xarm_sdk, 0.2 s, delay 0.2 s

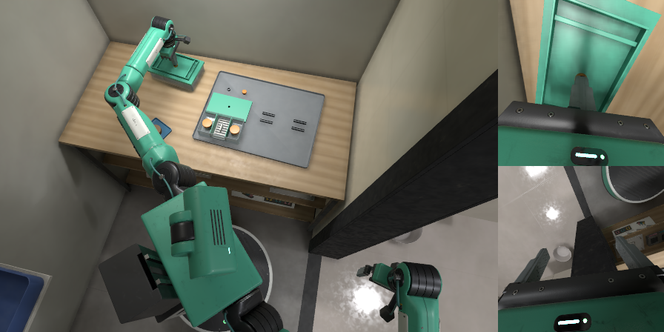R 434 -334 1092, 0 0 -100, -53 85 0, 110. L 325 893 889, 0 0 -100, -73 -68 0, 0. Base. Camera 111 -166 2014, 19 34 -92, 85 -52 -1
right.set_servo_cartesian([433.5, -334.1, 1092.4, 179.9, -0.2, -147.8])
right.set_gripper_position(850)
left.set_servo_cartesian([324.7, 893.4, 888.7, -179.9, -0.2, -46.9])
left.set_gripper_position(0)
base.move(0.0, 0.0, 0.0)

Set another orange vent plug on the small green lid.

right.set_servo_cartesian([433.6, -334.2, 1092.3, 179.9, -0.2, -147.8])
left.set_servo_cartesian([339.4, 875.6, 903.9, -179.9, -0.2, -46.9])
left.set_gripper_position(232)
base.move(-0.2, 0.0, 0.0)
